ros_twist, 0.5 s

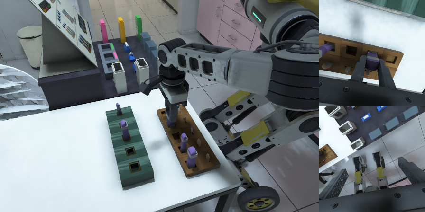R 388 -111 331, 0 0 -100, 0 -100 0, 110. L 399 232 59, 0 0 -100, 30 -95 0, 26. Base. Camera 440 732 541, -1 -75 -67, -100 2 -1

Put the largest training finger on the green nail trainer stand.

right_twist: {linear: {x: 0.000, y: 0.000, z: 0.000}, angular: {x: 0.00, y: 0.00, z: 0.00}}
right_gripper: {position: 0.110}
left_twist: {linear: {x: 0.042, y: 0.067, z: 0.088}, angular: {x: 0.00, y: 0.00, z: 0.00}}
left_gripper: {position: 0.000}
cmd_vel: {linear: {x: 0.000, y: 0.000}, angular: {z: 0.000}}
